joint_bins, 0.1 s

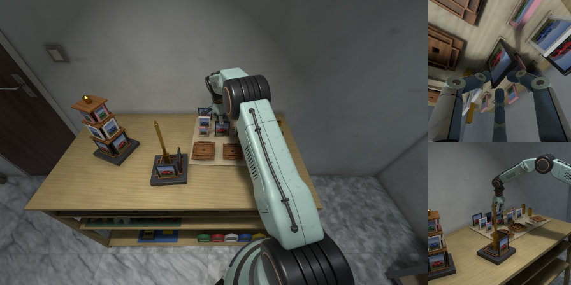R joints 21 56 57 -12 53 22, 633 -292 134, 7 -24 -97, 81 -56 20, 30, tips 0 -24 147, 20 12 146, -19 11 146. Torso joints 312. Base. Head -34 47. Camera 35 166 764, 56 -38 -73, -56 -83 0

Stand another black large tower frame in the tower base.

128 129 127 128 128 128 58 128 128 128 128 128 128 128 128 128 128 128 128 128 128 128
